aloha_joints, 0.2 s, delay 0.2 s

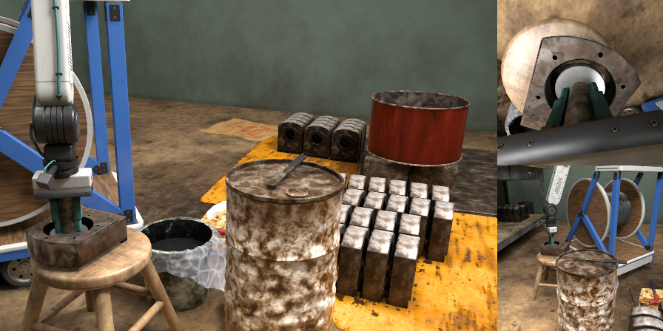R joints 102 93 68 0 19 0, 112 -629 345, 0 0 -100, -98 20 0, 30. Camera 68 -1653 807, 39 86 -32, 91 -41 2
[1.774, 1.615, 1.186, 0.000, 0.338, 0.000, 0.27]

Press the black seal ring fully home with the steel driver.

[1.774, 1.655, 1.143, 0.000, 0.341, 0.000, 0.18]
